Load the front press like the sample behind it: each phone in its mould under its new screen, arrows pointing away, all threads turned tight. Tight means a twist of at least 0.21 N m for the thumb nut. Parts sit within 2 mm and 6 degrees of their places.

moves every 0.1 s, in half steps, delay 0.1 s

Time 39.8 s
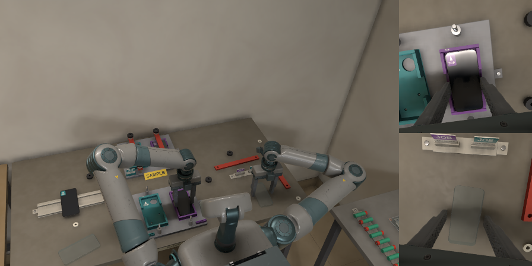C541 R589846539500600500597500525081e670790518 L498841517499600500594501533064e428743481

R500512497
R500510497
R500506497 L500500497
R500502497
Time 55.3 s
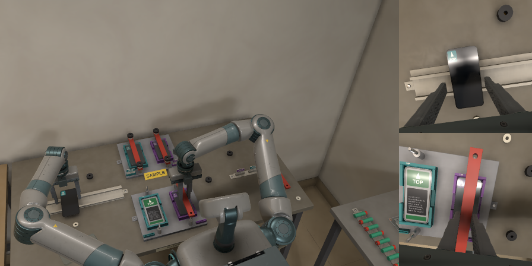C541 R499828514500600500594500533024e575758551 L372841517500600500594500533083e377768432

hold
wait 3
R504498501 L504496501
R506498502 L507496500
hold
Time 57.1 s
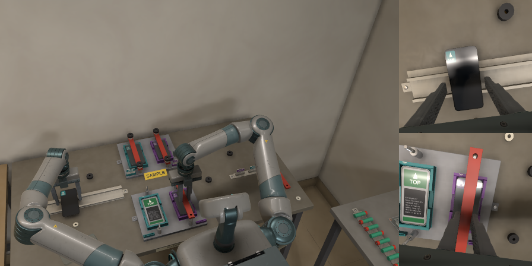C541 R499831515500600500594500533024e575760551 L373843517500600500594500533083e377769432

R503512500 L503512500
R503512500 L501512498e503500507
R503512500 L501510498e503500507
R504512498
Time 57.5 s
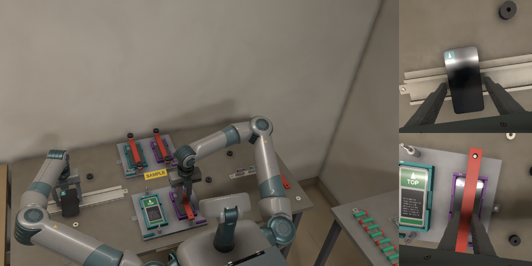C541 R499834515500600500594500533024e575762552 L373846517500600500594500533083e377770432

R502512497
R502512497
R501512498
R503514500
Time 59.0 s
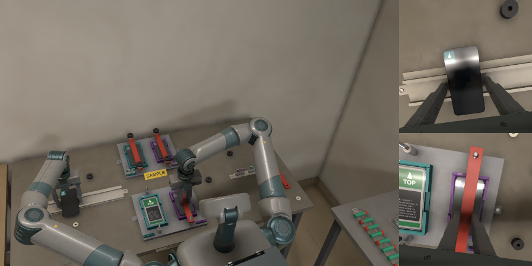C541 R499837515500600501594500533024e574763553 L373847517500600500594500533083e377770432

R503494500498500499500
R502494497
R502496497497500500500
R502500497
R501504498
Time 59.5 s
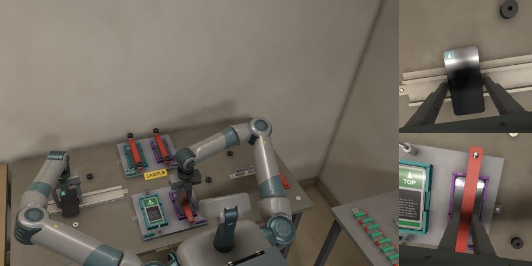C541 R499837515500600500594500533024e574763553 L373847518500600500594500533083e377770432

R503508500
R503508500
R503506500
hold
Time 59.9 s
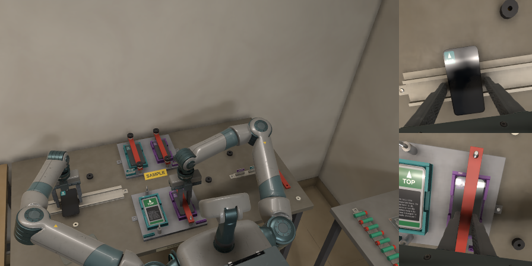C541 R499838514500600499594500533024e575765553 L373847517500600500594500533083e377770432

hold
hold
R503498500503500500514 L501496498500500500482
hold
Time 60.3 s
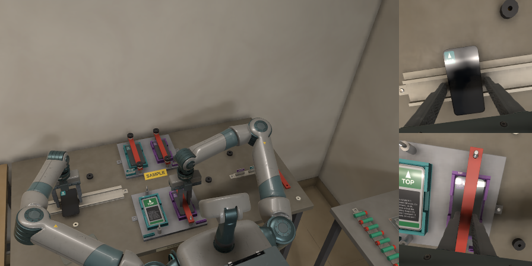C541 R499838515500600498594500533024e575765553 L373847517500600500594500533083e377770432

R501494498
R503490500
R510478500
R522466503 L506496499
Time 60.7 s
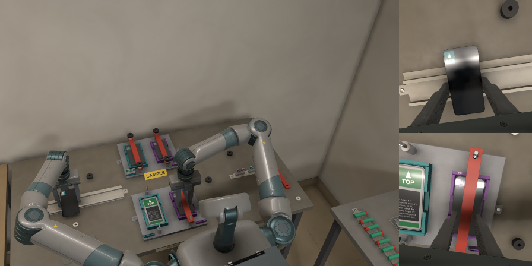C541 R499838515501600499594500533038e574764553 L372847517501600500594499533071e377770432

R550460506 L513484499
R579460509 L525470496
R609466516 L552458492
R627474518500502500500 L581452489
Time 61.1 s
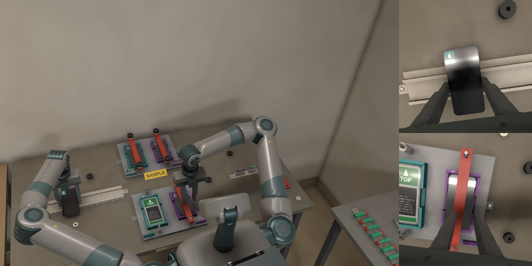C541 R505832516500600500594500533038e582762552 L374845517501600500594499533071e377769432

R638484519 L607452487e511466498
R640490520 L624452484e515460503
R643496520 L632456483e517460510
R641500519498502499500 L636458481e520460514
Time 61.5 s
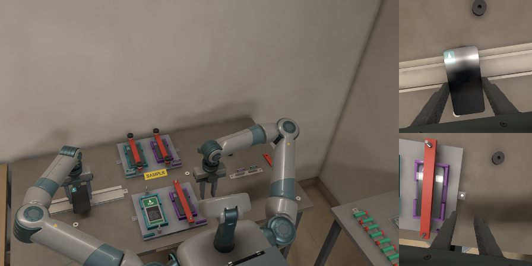C541 R527829519500600500595500532038e605763551 L389838516500600501594500533071e379764431

R643502520 L636460481
R641504519 L636462481
R643506520501502498500e652546431 L638466482
R640508520 L639470480
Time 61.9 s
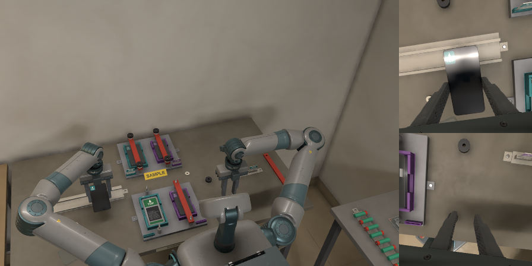C541 R550829523499600499595501531038e632769544 L411831513500600500594500533071e382757433

R640508520 L639474480e539456545
R640510520 L639480480e546452549
R638510519 L640484481
R639512517500502497500 L640492481
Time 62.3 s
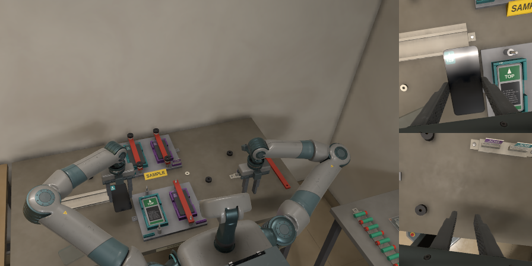C541 R573831527499600499595501531038e657779530 L434827510500600500594500533071e388749439

R639514517 L637508479
R638514519501502498500 L630524482
R638514519501502498500 L602546484e550488565
R637516521501502498500 L570560488e536504557
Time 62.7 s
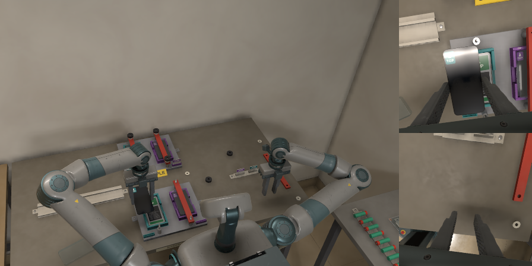C541 R596833530500600499595501530038e675790511 L457827508500600500594500533071e397743450

R637518521 L535558493
R634520518501502498500e541554397 L513546495
R619524515 L502528497
R596528514501502498500
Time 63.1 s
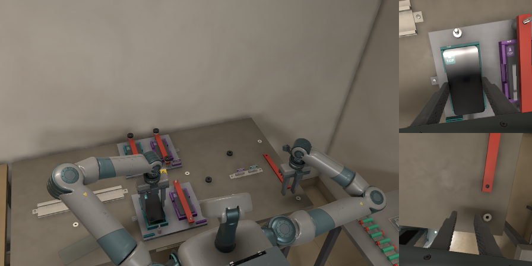C541 R619837534499600499596501529038e685800491 L466837507500600500594500533071e401744457

R562530509e513512453
R531528505e508498471
R509520501
hold
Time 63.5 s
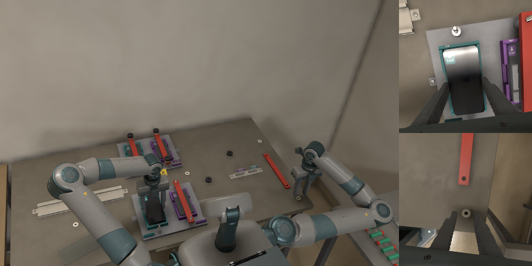C541 R632842535499600498596501528038e689804481 L466838506500600500594500533071e401745458

hold
hold
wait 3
L497498498
R495496497 L495500497
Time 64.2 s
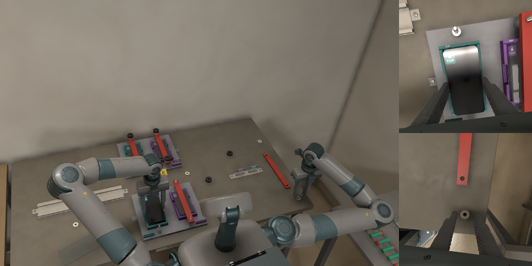C541 R632843536500600499596500528038e689804480 L466838506500600500594500533071e401745458

hold
hold
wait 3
R500502497 L500502497
R500506497 L500506497
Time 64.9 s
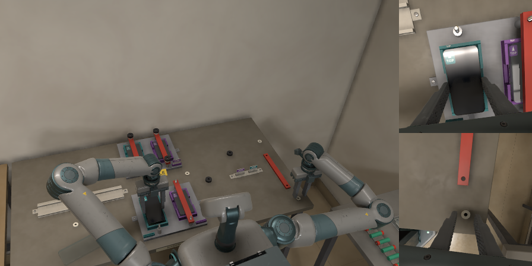C541 R631843535500600499596500528038e689804480 L466839506500600500594500533071e401745458

R500510497 L500510497
R500512497 L498510499
R498514499 L498512499
R498514499 L498512499
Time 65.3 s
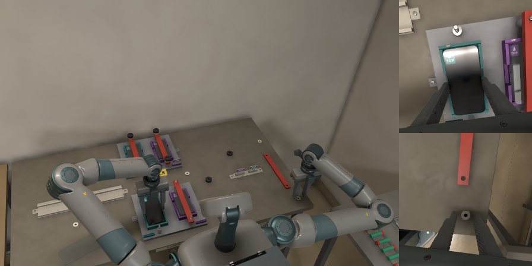C541 R631845535500600499596500528038e689804480 L466840506500600500594500533071e400746458

R500512497 L500512497
R500512497 L500508497
R500512497 L500504497
R498510499
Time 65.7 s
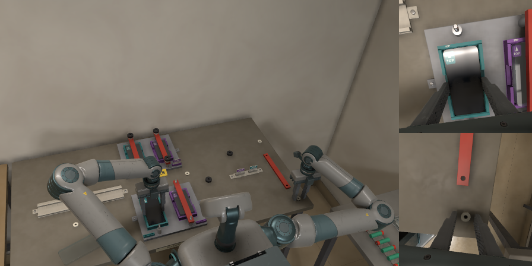C541 R631847535500600499596500528038e689804479 L466842506500600500594500533071e400747459

R498506499 L500500497
hold
hold
hold
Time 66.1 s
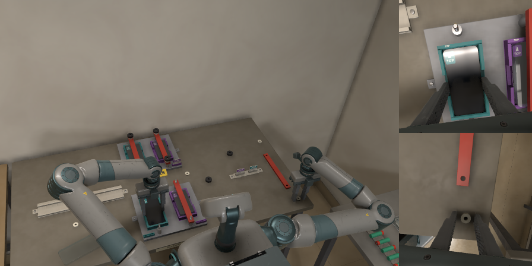C541 R631849536500600499596500528038e689804479 L466843506500600500594500533071e400747459

R500498497501500498462 L500498497500500500517
L500496497
L500494497
L498490499502502501500
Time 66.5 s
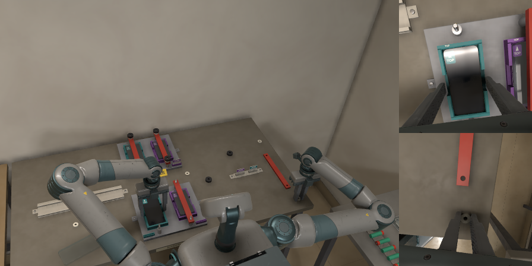C541 R631849535501600499596500528021e689804479 L466842506500600500594500533088e400747459

L492480494500508500500
R498496499 L482468487500518500500
R490486498 L461462472500530500500
R474474499 L437464458500542500500
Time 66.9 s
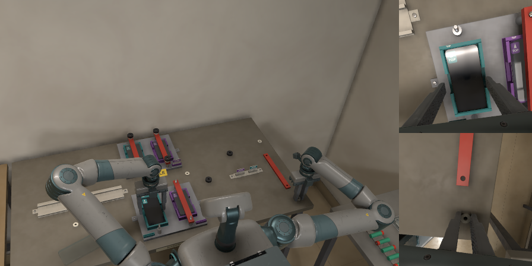C541 R631849536501600499596500528021e689804479 L464839505500600500596500527088e400746457

R445466498 L414470442500548500500e434524402
R415466499 L396478432500552500500e429536389
R389468495 L390486427500552500500e427542378
R373468493 L387492425499552502500
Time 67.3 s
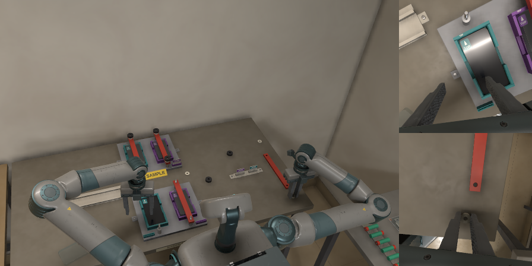C541 R622844536501600500596499528021e687802486 L450834496500600500600500500088e390749443

R366470489 L387496425499550502500
R362472484 L388500423499550502500
R363474479 L388502423499550502500
R361474475 L388506423499550502500e461570372
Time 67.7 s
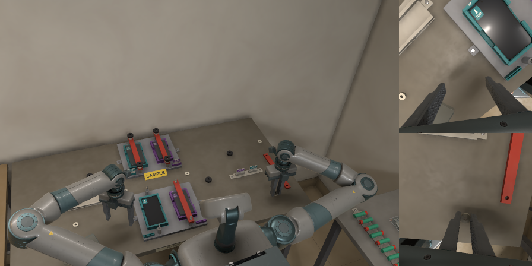C541 R600840534501600500596499528021e678794506 L431834484500600500596500472088e378759421

R363474472 L387508425500550500500e472570373
R364474468e391442614 L387510425500552500500
R366474462e379436606 L389512424499554502500
R366476457e373432597 L393516427500556503500
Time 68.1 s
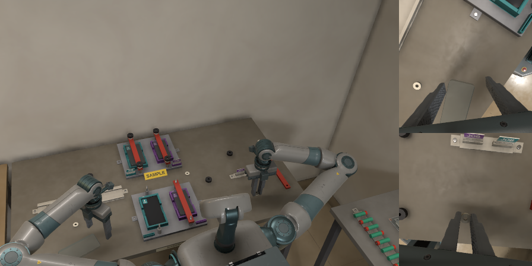C541 R577835530501600500596499528021e662785526 L413835472501600501583499445088e373771399

R369476454 L407522437499554502500
R371478451 L427526451499550502500
R372478446 L456528469499534502500
R374480443 L479528485
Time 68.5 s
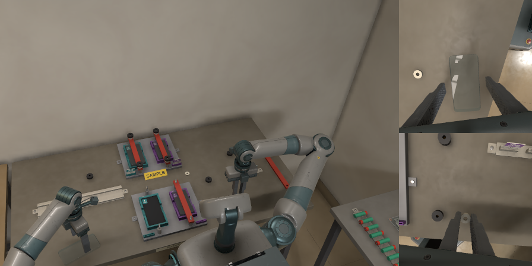C541 R555832522501600500596499528021e639774541 L398839462501600500563500423088e372783383

R375478438 L495520494
R378480434
R380480428 L501502498
R382482424e342446506
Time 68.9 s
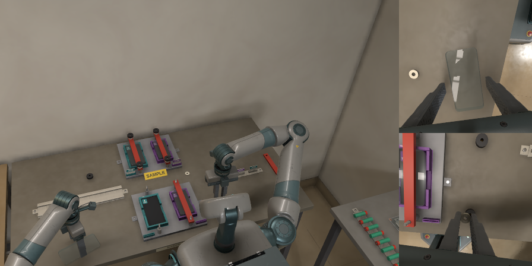C541 R534828512501600500596499528021e612764550 L396843461500600500560500420088e372786380

R384484421
R389486422
R404494428
R423502439
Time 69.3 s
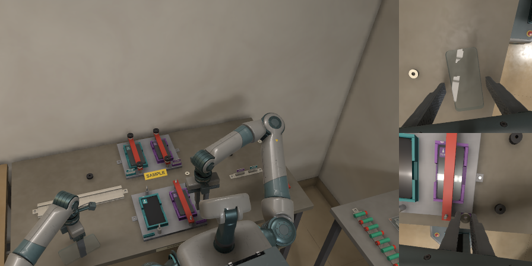C541 R514826500501600500596499528021e585755550 L396843461500600500560500420088e372786380

R453514459
R478522479
R496520492
L503496500500502500500
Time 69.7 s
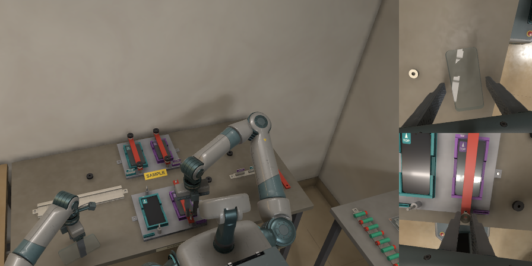C541 R506828493501600500596499528021e571753548 L396843461500600500560500420088e372786380

hold
hold
hold
hold
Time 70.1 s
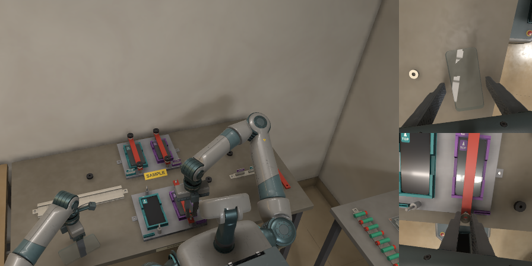C541 R506829493501600500596500528021e570754548 L396842461500600500559500419088e372786380

hold
L503498500
R504500501 L506498499
R506500502 L507498500
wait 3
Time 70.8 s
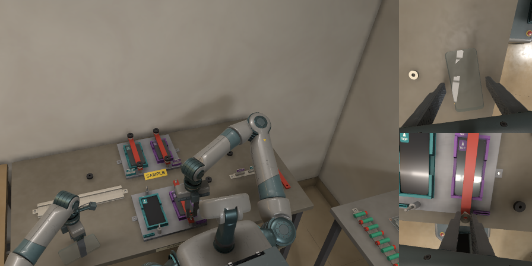C541 R507830493501600499596500528021e571754548 L396843461500600500559500419088e372786381

hold
R501500498 L501500498
R501504498 L501502498500498500500
R501508498502500501500 L501506498
R503510500 L503510500
R503512500 L503512500
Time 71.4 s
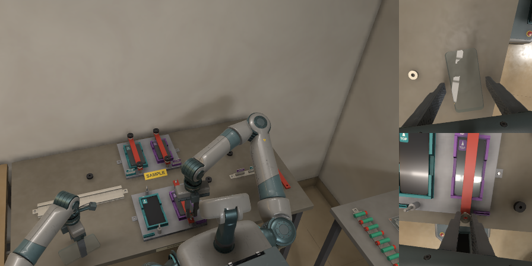C541 R506830493501600500596500528021e570754548 L396843461500600500560500420088e372786380

R503512500 L503512500
R503512500 L503512500
R501512498 L501512498
R504514498 L501512498
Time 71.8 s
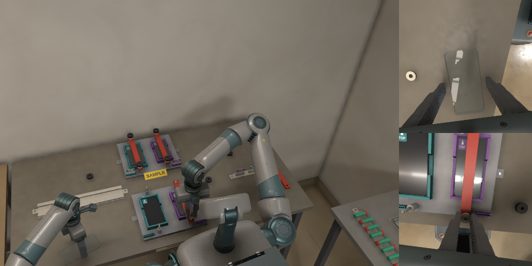C541 R506832493500600500596500528021e570755549 L396845461500600500560500420088e372787380

R504512498 L503514500
R504512498 L503512500
R504512498
R504512498
